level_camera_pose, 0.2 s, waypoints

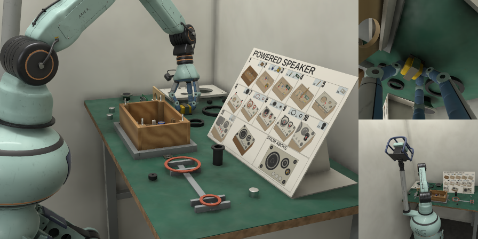R 37 456 1501, 10 95 -29, 94 1 34, 26, tips 0 -40 148, 7 8 148, -8 8 148. Base. Camera 481, 0 32 95, 100 0 0
R509614625510595471594501534026t500500500i500500500m500500500 B500500500

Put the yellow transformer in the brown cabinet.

R509614625510595471594501534010t500523493i494484493m506484493
